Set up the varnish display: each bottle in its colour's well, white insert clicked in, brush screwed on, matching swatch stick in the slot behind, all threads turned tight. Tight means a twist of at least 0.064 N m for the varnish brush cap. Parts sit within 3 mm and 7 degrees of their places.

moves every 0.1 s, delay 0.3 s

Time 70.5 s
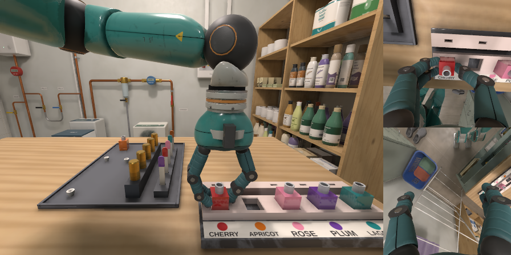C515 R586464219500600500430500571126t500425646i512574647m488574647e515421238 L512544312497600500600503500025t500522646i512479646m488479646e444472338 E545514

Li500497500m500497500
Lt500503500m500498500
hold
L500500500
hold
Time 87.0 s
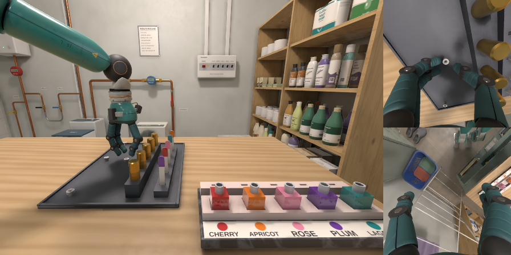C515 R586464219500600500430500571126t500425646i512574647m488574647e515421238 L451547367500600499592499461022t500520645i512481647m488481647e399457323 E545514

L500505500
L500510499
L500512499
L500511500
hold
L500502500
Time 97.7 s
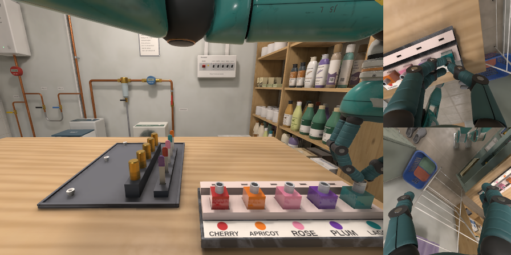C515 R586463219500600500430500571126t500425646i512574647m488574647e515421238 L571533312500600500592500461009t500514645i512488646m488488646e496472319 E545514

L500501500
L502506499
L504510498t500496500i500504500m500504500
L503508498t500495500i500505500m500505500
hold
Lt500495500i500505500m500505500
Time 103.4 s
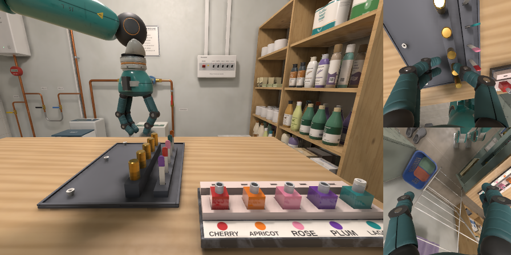C515 R586463219500600500430500571126t500425646i512574647m488574647e515421238 L460526359501600499596499471023t500521646i512481647m488481646e398452321 E545514

L462514516500498500500
L470521512
L479525508
L487525505
L493524503
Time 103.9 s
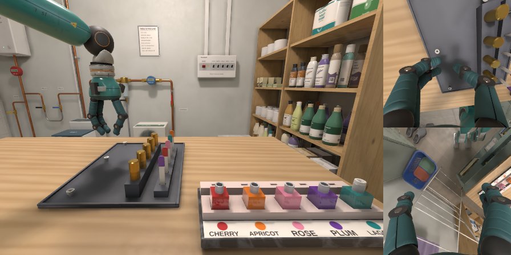C515 R586463219500600500430500572126t500425646i512574647m488574647e516421238 L438532368501600499596499474023t500521646i512481647m488481646e392449315 E545514

L497522502
L499520501
L499516500
L500509499
L501503500
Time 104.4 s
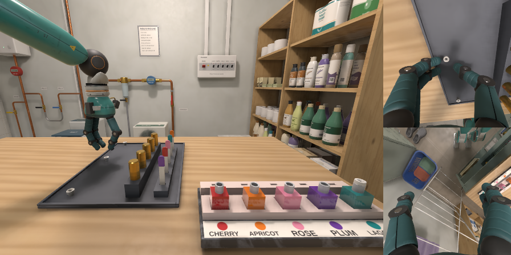C515 R586463219500600500430500572126t500425646i512574647m488574647e515421238 L434545370501600499596499474023t500521646i512481647m488481646e393452317 E545514

hold
hold
L500505500500500501500
L501509500
L501511500
L500510500
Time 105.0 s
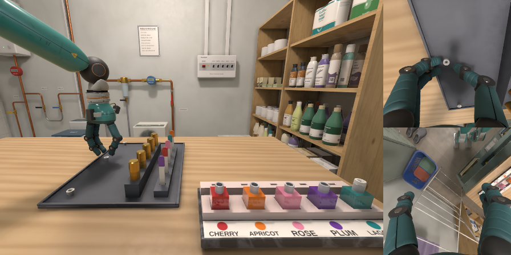C515 R586463219500600500430500571126t500425646i512574647m488574647e515421238 L434548370500600499596500474023t500521646i512481647m488481646e394453318 E545514

L500507499
hold
L500500500
Lt500496500i500504500m500503500
Lt500495500i500505500m500504500
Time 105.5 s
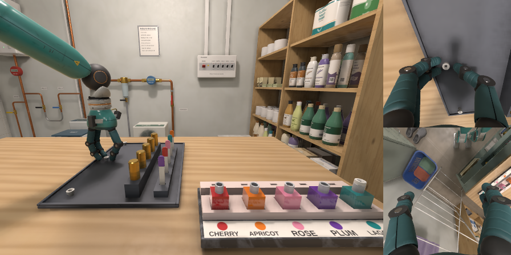C515 R586463219500600500430500571126t500425646i512574647m488574647e515421238 L435552370500600499597500474023t500521646i512481647m488481646e395455320 E545514

Lt500495500i500505500
Lt500495500i500505500m500504500
Lt500495500i500505500m500504500
Lt500495500i500505500m500504500
Lt500495500i500505500m500504500
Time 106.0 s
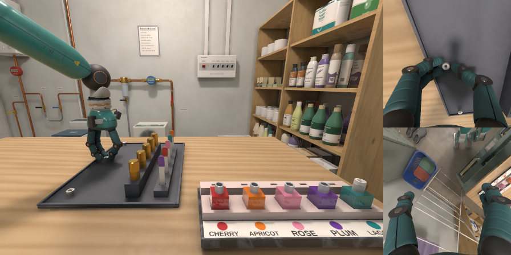C515 R586463219500600500430500571126t500425646i512574647m488574647e515421238 L435552370500600499597500474011t500515646i512486647m488485646e395455320 E545514

Lt500499500i500503500m500504500
Lt500498499i500502499m500501500
Lt500495498i500504498m500502499
L500499500t500494497
L500494500t500494498m500503499
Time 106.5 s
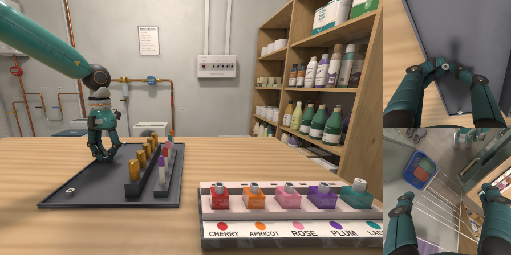C515 R586463219500600500430500571126t500425646i512574647m488574647e515421238 L435552370500600499597500474006t500512646i512490647m488489647e395455320 E545514

L500487500
L500482500m500504499
L500480500
L500482500
L500485500
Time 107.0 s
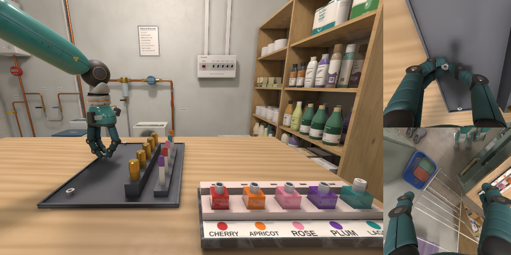C515 R586463219500600500430500571126t500425646i512574647m488574647e515421238 L435547370500600499596500474004t500510645i512490647m488488647e394453318 E545514

L500491500
L500496500
hold
hold
L501490500
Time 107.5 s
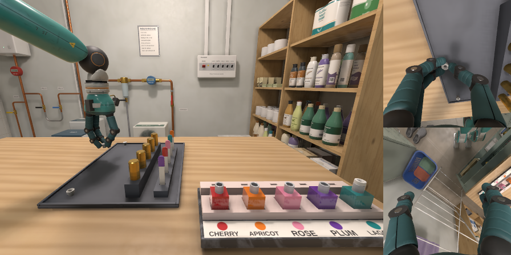C515 R586463219500600500430500571126t500425646i512574647m488574647e515421238 L435540370500600499596500474004t500510646i512490647m488488647e393450316 E545514

L502478499
L509469496
L517468492
L529475487
L539485483
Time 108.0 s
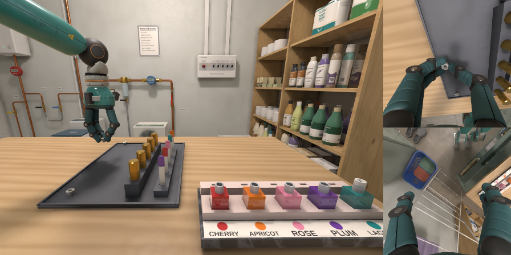C515 R586463219500600500430500571126t500425646i512574647m488574647e515421238 L437531369500600499596500474004t500510646i512490647m488488647e392448315 E545514

L545493480
L548498478500500499500
L548500478
L549501478
L549500478
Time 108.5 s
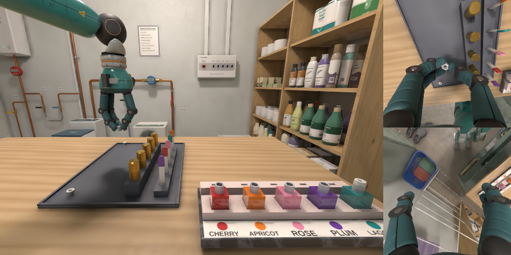C515 R586464219500600500430500571126t500425646i512574647m488574647e515421238 L459525358500600500596500473004t500510646i512490647m488488647e396450319 E545514

L549501478
L549501478m500505498e531513520
L549500477
L549500477
L548501478
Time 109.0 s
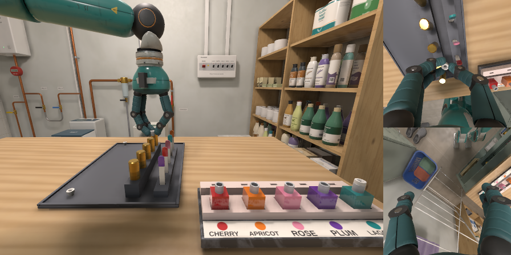C515 R586463219500600500430500571126t500425646i512574647m488574647e515421238 L485525346500600500596500473004t500510646i512490647m488489647e410459330 E545514

L549501478
L548500478500499499500
L548500478
L548500477
L548500477e550505500
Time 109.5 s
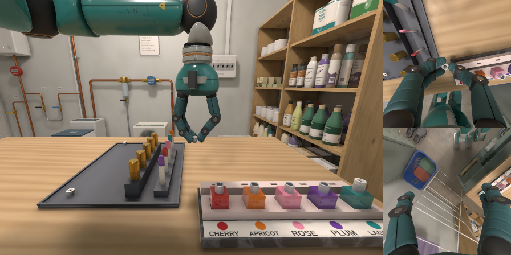C515 R586463219500600500430500571126t500425646i512574647m488574647e515421238 L510525334500600500597500474004t500511646i512490647m488489646e433466338 E545514

L549500478e550503497
L548500478e550503493
L547501477
L548499478
L547502479
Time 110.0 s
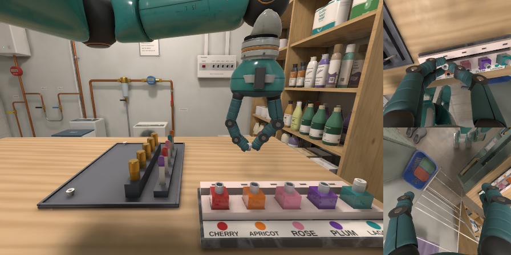C515 R586464219500600500430500571126t500425646i512574647m488574647e515421238 L533525323499600500597501474004t500511646i512490647m488489646e460470337 E545514

L541507481
L530514486
L516518492
L506516497
L501510499
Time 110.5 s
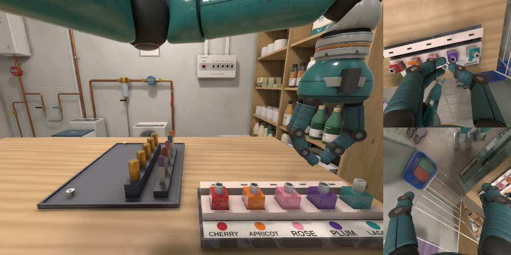C515 R586464219500600500430500571126t500425646i512574647m488574647e515421238 L556528313499600500597501474004t500511646i512490647m488489646e482472329 E545514

hold
hold
L500500501
L500501501
L500504501
L500508500499501500500
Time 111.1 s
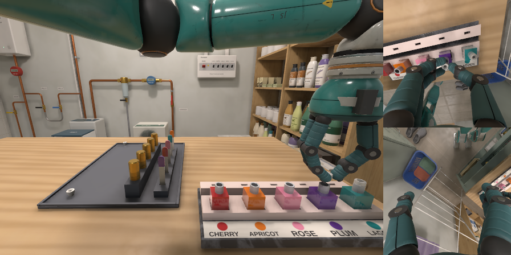C515 R586464219500600500430500571126t500425646i512574647m488574647e515421238 L557532312500600500597500474004t500511646i512490647m488489646e484475328 E545514

L500510500
L500508500
L500505500
hold
L500501500
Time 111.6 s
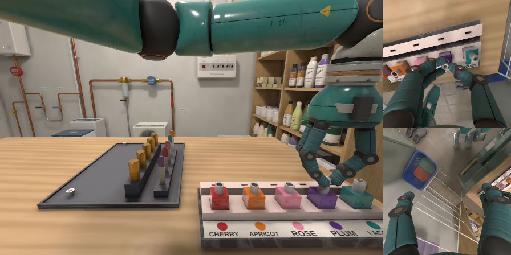C515 R586464219500600500430500571126t500425646i512574647m488574647e515421238 L557536312500600499596500473004t500511646i512490647m488489646e484477328 E545514

L500501500500500501500
hold
hold
Lt500497499i500502500m500503499
Lt500499500i500501500m500501500
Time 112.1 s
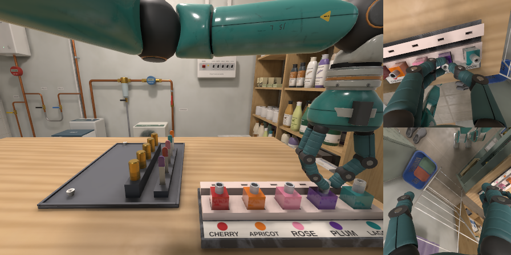C515 R586464219500600500430500572126t500425646i512574647m488574647e516421238 L558536312499600499596500473004t500511646i512490646m488489646e484477328 E545514

Lt500501500i500499500m500499500
Lt500502500i500498500m500498500
Lt500503500i500496500m500496500
Lt500504500i500496500m500496500
Li500496500m500496500
Lt500503500m500499500
hold
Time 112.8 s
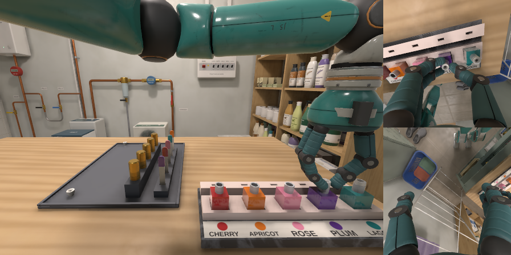C515 R586464219500600500430500571126t500425646i512574647m488574647e515421238 L557536312499600499596501473009t500513646i512487647m488486646e484477328 E545514

hold
L500499500
L500495500
L499490500
L496490502
L493493503
